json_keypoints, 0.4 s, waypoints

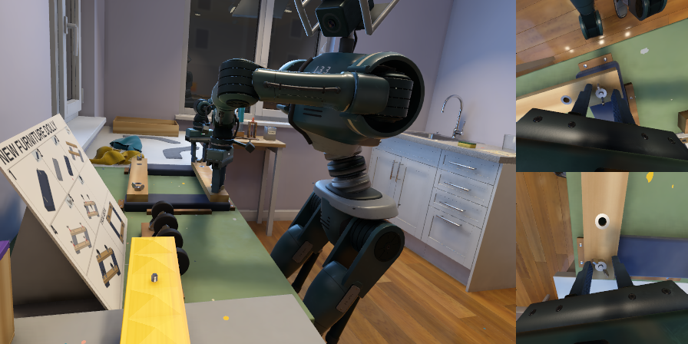R 307 -530 63, 0 0 -100, 96 27 0, 36. L 309 -141 65, 1 0 -100, 52 86 1, 36. Base. Camera 542 867 370, -32 -92 -23, -95 31 11
{"right": {"points": [307.1, -529.7, 183.4, 280.3, -537.4, 63.4, 334.1, -522.3, 63.4]}, "left": {"points": [308.0, -141.9, 184.7, 323.1, -117.6, 64.8, 294.2, -165.4, 64.5]}, "base": [0.0, 0.0, 0.000]}

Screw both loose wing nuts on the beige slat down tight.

{"right": {"points": [305.8, -530.1, 183.1, 279.6, -539.3, 63.1, 332.4, -521.2, 63.1]}, "left": {"points": [308.1, -143.3, 183.0, 321.5, -118.0, 63.1, 295.9, -167.7, 62.8]}}
